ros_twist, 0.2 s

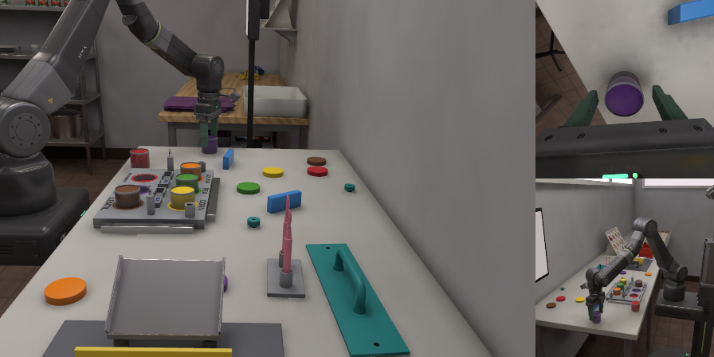R 451 429 903, 0 0 -100, -26 -97 0, 78. Base. Camera 558 -970 1268, 6 94 -33, 100 -5 4

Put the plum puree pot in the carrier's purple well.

twist: {linear: {x: 0.000, y: 0.000, z: 0.000}, angular: {x: 0.00, y: 0.00, z: 0.00}}
gripper: {position: 0.048}
cmd_vel: {linear: {x: 0.000, y: 0.000}, angular: {z: 0.00}}
